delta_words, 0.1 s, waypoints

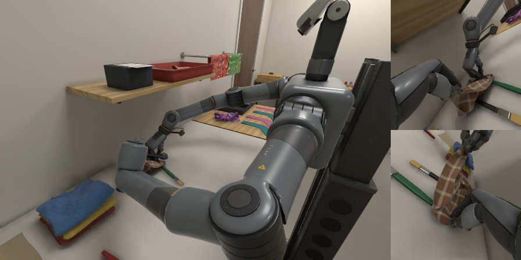R -191 514 730, -8 99 6, -74 -2 -67, 0, tips 15 38 124, 24 50 125, 6 52 126, -13 48 121. L -210 405 574, -15 91 39, 29 42 -86, 0, tips 16 -42 123, 24 -52 125, 6 -48 124, -13 -48 121. Base. Camera 1317, 1 43 90, 100 -2 0

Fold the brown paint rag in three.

R right 3 up 32 tipaway 1 cw 3 tipleft 5t508544475i498474486m500485491r500500500 L left 8 up 5 near 2 tipaway 2 ccw 3 tipleft 3t507461477i498524487m500511493r500500500 B500500500
